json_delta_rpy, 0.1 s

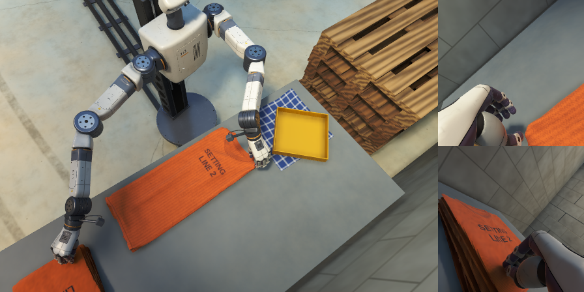R 430 -955 866, 22 -45 -86, 38 -78 50, 0, tips 14 48 122, 21 53 126, 3 51 125, -13 49 122, -28 51 109. L 685 -158 903, 0 0 -100, -97 26 0, 31, tips 15 -24 124, 21 -70 125, 4 -70 125, -13 -69 122, -28 -72 110. Base. Camera 845 -584 2006, -27 30 -91, 73 69 2

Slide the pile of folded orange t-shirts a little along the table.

{"right": {"position": {"x": -2.9, "y": 1.6, "z": -0.2}, "thumb": {"thumb_x": 0.0, "thumb_y": -1.3, "thumb_z": 0.5}, "index": {"index_x": 0.5, "index_y": 1.9, "index_z": 0.6}, "ring": {"ring_x": 0.0, "ring_y": 2.2, "ring_z": 0.1}, "little": {"little_x": -0.1, "little_y": 2.2, "little_z": 0.1}}}
